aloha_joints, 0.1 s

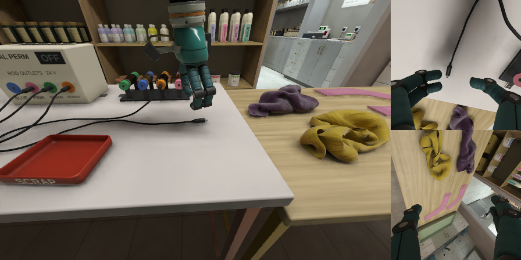R joints 1 125 22 132 -104 58 -139, 452 -339 280, 70 -15 -70, 67 49 56, 126, tips 0 -75 146, 12 74 147, -12 74 147. L joints 98 45 -89 94 90 -71 -78, 502 79 55, 10 -4 -99, 84 54 7, 46, tips 0 32 130, 12 -31 131, -12 -31 130. Torso joints 475. Base. Head 11 35. Camera 194 16 193, 80 15 -58, 19 -98 0
[1.711, 0.791, -1.546, 1.635, 1.568, -1.234, -1.364, 0.36, 0.000, 0.032, 0.130, 0.012, -0.031, 0.131, -0.012, -0.031, 0.130, 0.019, 2.178, 0.382, 2.304, -1.822, 1.012, -2.421, 1.00, 0.000, -0.075, 0.146, 0.012, 0.074, 0.147, -0.012, 0.074, 0.147, 0.475, 0.000, 0.000, 0.000, 0.188, 0.619]

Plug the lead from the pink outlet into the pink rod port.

[1.688, 0.751, -1.535, 1.580, 1.605, -1.248, -1.550, 0.36, 0.000, 0.033, 0.130, 0.012, -0.031, 0.131, -0.012, -0.031, 0.130, 0.019, 2.178, 0.382, 2.305, -1.822, 1.011, -2.420, 1.00, 0.000, -0.075, 0.146, 0.012, 0.074, 0.147, -0.012, 0.074, 0.147, 0.475, 0.000, 0.000, 0.000, 0.188, 0.618]
